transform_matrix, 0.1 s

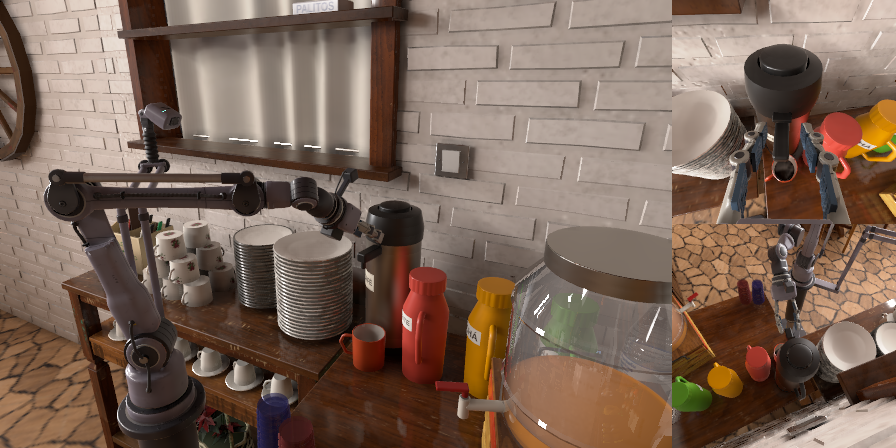R 465 56 1193, 68 46 -57, 55 -83 0, 45. Camera 144 -800 1541, 26 90 -34, 96 -29 -1
matrix: 0.476 0.555 0.683 0.465 0.314 -0.832 0.457 0.056 0.821 -0.003 -0.570 1.193; gripper: 0.045

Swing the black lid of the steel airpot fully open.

matrix: 0.476 0.554 0.683 0.466 0.314 -0.832 0.457 0.056 0.822 -0.003 -0.570 1.193
